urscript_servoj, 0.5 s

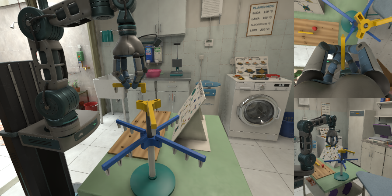R joints 37 -49 -6 92 -4 94 145, 476 -41 363, 0 0 -100, -64 -77 0, 16, tips 0 -18 156, 18 0 156, 0 18 156, -18 0 156. Torso joints 592. Base. Camera 676 -520 471, -28 91 -30, 96 27 -5
servoj([0.6526, -0.8490, -0.1101, 1.6102, -0.0698, 1.6391, 2.5273])
rq_move(229)
set_thumb([0.000, -0.018, 0.156])
set_index([0.018, 0.000, 0.156])
set_middle([0.000, 0.018, 0.156])
set_ring([-0.018, 0.000, 0.156])
set_torso([0.592])
set_base([0.000, 0.000, 0.0000])

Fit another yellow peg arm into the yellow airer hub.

servoj([0.6713, -0.7595, -0.0878, 1.5802, -0.0505, 1.6471, 2.6603])
rq_move(253)
set_thumb([0.000, -0.007, 0.151])
set_index([0.001, -0.002, 0.147])
set_middle([0.000, 0.002, 0.147])
set_ring([-0.002, -0.002, 0.147])
set_base([0.000, 0.000, -0.0003])
